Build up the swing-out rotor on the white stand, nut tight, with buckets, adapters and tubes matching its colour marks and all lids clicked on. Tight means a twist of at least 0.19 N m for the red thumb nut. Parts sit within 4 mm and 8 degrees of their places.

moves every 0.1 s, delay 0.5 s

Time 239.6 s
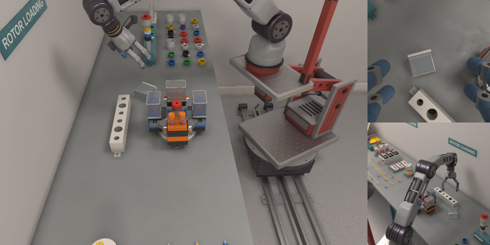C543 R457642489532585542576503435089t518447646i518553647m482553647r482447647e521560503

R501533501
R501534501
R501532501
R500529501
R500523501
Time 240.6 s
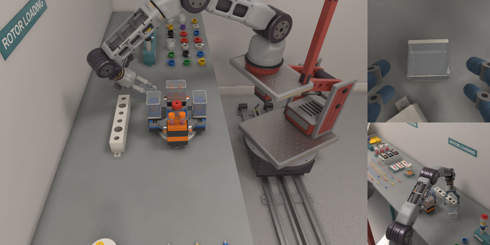C543 R455677492532576556586501450089t518447646i518553647m482553647r482447647e510583494

R503509507
R505512509
R505513510t500504500i500499500m500498500r500501500
R507516512t500507500i500496500m500495500r500504500
R508519513m500495500
R507516511t500503500i500495500m500496500r500504500
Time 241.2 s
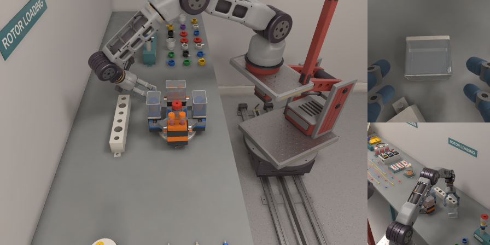C543 R455679493532576556586501450089t518447646i518553647m482553647r482447647e509584494

R505512509t500499500i500495500m500495500r500505500
Rt500513500i500476498m500475498r500524498
Rt500499500i500499500m500499500r500501500
R500500500t500498500m500505500
Rt500512499i500478497m500478497r500523497
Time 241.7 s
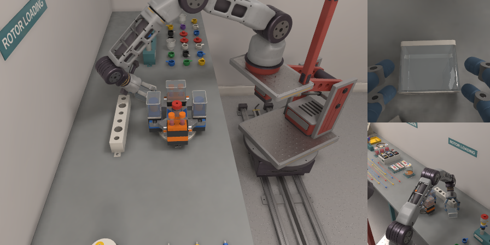C543 R459688499532576556586501450081t518453646i518550647m482549647r482450647e508584496

Rt500530494i500454486m500454486r500546487
Rt500541487i500442473m500441473r500559474
Ri500444474m500444474
Rt500540488m500444475
Rr500558475
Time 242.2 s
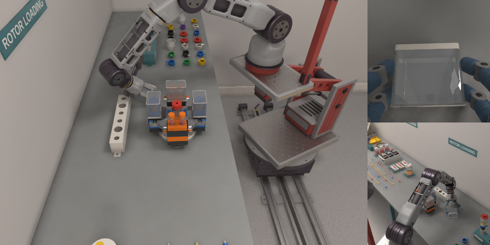C543 R460691501532576556586501450073t518454647i518544647m482544647r482455647e508584497

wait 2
R500490500
R500478500
R500465500
R500457500
R500452500
R500452500
R501452499500501501500
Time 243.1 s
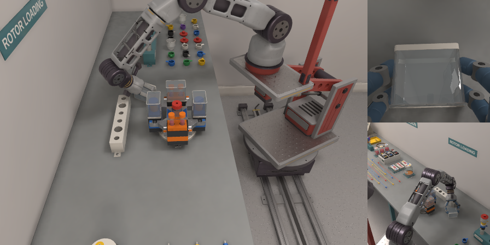C543 R460689501532576556586501450067t518457646i518540646m482540646r482457646e508583497

R502453495502503503500
R508457485506510510500
R514463474510518518500
R519471465514524525500
R521480459516528529500
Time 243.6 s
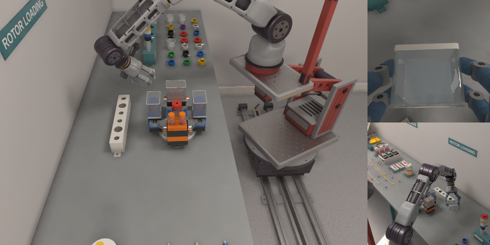C543 R460667501532576556587501450067t518457646i518540646m482540646r482457646e515570500

R523487456515530532500
R523492456514531533500
R523495456513531534500
R522497456512530535500
R522498456511530535500
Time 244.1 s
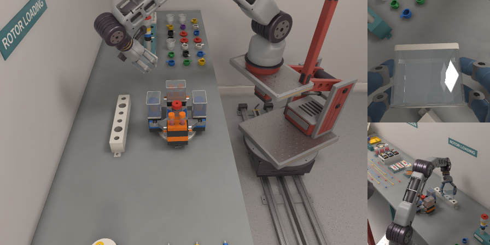C543 R465645491526576559568529433067t518457646i518540646m482540646r482457646e525560497

R522499456510530536500
R523499456509529537500
R523499456508528537500
R522500456506528538500
R522502457506527538500
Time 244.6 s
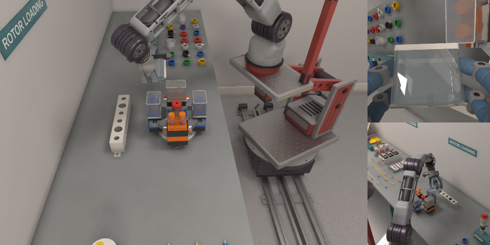C543 R477640467514573567493568427067t518457646i518540646m482540646r482457646e535560483

R521505459505526536500
R519509463503523533500
R513513476502515523500
R507517488501507511500
R502512496500503504500
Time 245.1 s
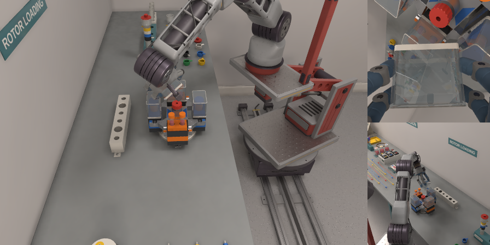C543 R489640443503568573419545462067t518457646i518540646m482540646r482457646e542567468

hold
hold
R499507501499500500500
R499514501498500500500
R499520501
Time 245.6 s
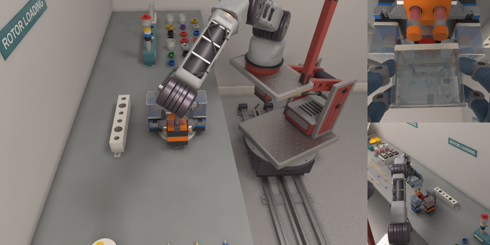C543 R497645427496563577400501494067t518457646i518540646m482540646r482457646e547578457

R500523500
R500526500
R500525500
R500521500
R500515500
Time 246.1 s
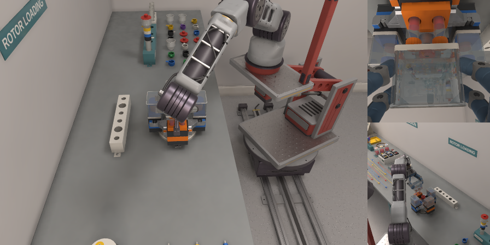C543 R497649427496564576400499496067t518457646i518540646m482540646r482457646e547579456

R500511500
R499509500
R499507499
R499509500
hold
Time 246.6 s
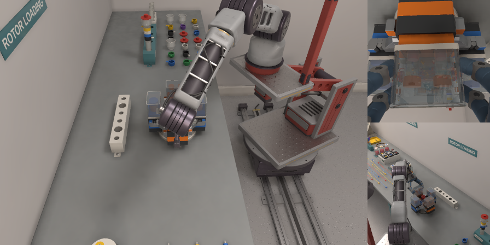C543 R497662427496565576400499496067t518457646i518540646m482540646r482457646e545584454

hold
hold
R499505501
R499502501
R499499501
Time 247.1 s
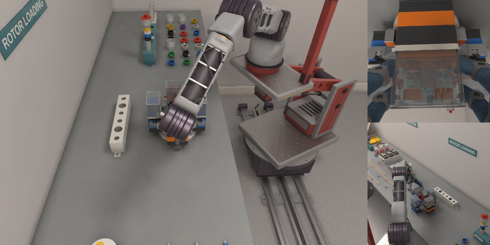C543 R497665427496565576400499496067t518457646i518540646m482540646r482457646e545587453

R499498500
R499498500
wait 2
R500500500
R500501500t500531493i500455484m500455484r500546485
Rt500511499i500483498m500483498r500517498
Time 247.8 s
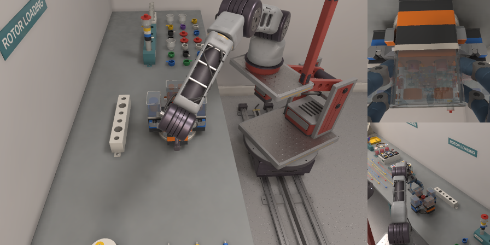C543 R497665427496565576400499496067t518457646i518540646m482540646r482457646e545586454

Rt500499500i500500501m500500501r500500501
hold
Ri500501500m500501500r500501500
Rt500501500r500501500
Rt500498500i500502500m500502500r500499500
Rt500494500i500507499m500507499r500495499
Ri500508499r500494499
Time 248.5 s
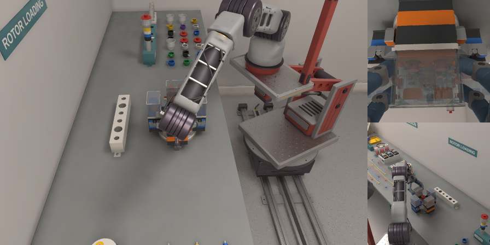C543 R497665427496565576400499496069t518455646i518541647m482541647r482456647e545586454

Rt500498500i500505500m500505500r500497500
R500498500t500501500m500502500
R500487500t500498500i500503500m500504500r500498500
R501474501t500494500i500506500m500507500r500494500
R505461505t500491500i500509500m500510500r500491500
R510454511t500490500i500511500m500511500r500489500
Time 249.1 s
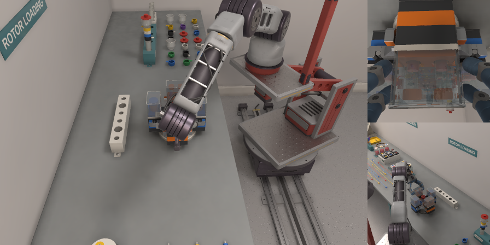C543 R497665427496565576400499495084t518449646i518549646m482548646r482450646e545586454

R519454520t501489500i500511500m500511500r500489500
R526460529t501491500i500509500m500508500r500491500
R532466536t500495500m500505500
R534472537
R528479530
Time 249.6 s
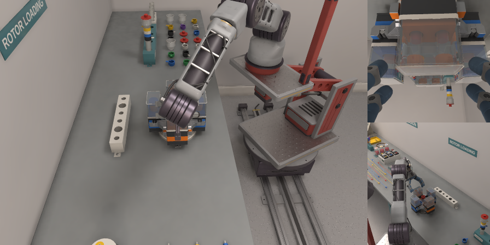C543 R498652429496565576400499495099t518442646i518557647m482558647r482443647e547580456

R519486520500500500500
R509493510
R503497503
R500501500
hold
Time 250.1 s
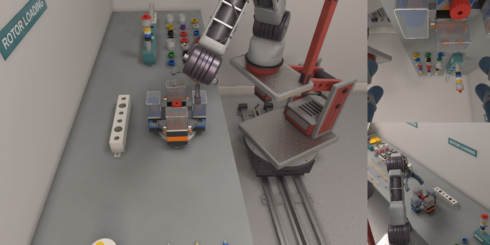C543 R514633445495565576400499495120t518432646i518568647m482568647r482432647e558554471

hold
hold
hold
hold
hold
hold
